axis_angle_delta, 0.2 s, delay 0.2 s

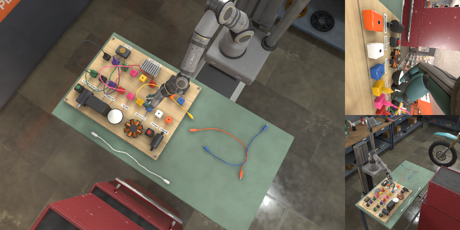R 567 -207 79, 15 -73 -66, 99 14 8, 16, tips 13 19 105, 13 60 105, 6 37 62. Base. Camera 787 75 1159, -20 -12 -97, -53 85 0

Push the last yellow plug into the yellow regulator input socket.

position: -0.4 1.9 6.9; gripper: 1.7; thumb: 0.0 0.1 0.0; index: 0.0 -0.1 0.0; middle: 0.0 -0.1 0.0
base: 0.0 0.0 0.0
